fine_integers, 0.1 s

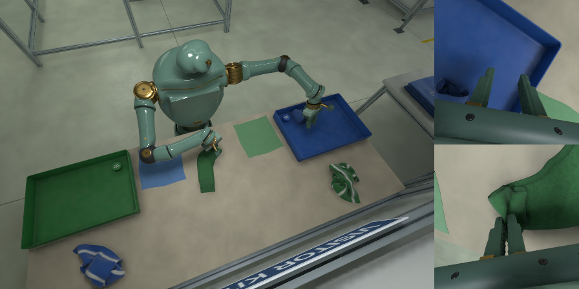R 378 44 58, -11 29 -95, 33 -89 -31, 6. L 478 585 175, 40 13 -91, 33 -94 1, 36. Base. Camera 858 -163 1094, -42 19 -89, 34 94 4
37826,4358,5849,-27850,-5017,847,564,47774,58490,17475,-29658,-5072,-6616,3608,0,0,0

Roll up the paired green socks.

38276,3083,5939,-26477,-4788,1056,513,47786,58481,17447,-29650,-5072,-6602,3609,14,-4,-1
